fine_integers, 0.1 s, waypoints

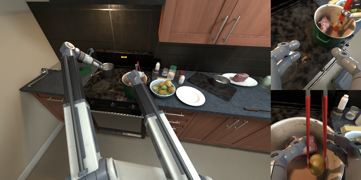R 784 92 232, 85 -5 -52, 3 -99 13, 30, tips 0 -23 146, 12 23 147, -12 25 147. L 712 387 332, 47 -54 -70, -71 -70 8, 60, tips 0 39 145, 12 -38 147, -12 -38 147. Camera 44 13 740, 72 10 -69, 14 -99 0
78372,9244,23228,26458,1380,14858,3002,0,-2296,14640,1151,2330,14729,-1152,2502,14745,71240,38748,33214,24186,-9552,9689,5970,0,3896,14548,1152,-3797,14656,-1151,-3771,14666

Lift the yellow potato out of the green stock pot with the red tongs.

77836,8892,28552,26393,1247,15601,1561,0,370,13462,1152,-58,13844,-1152,399,14043,71222,38721,33245,24189,-9556,9693,5991,0,3919,14550,1152,-3830,14659,-1152,-3821,14662
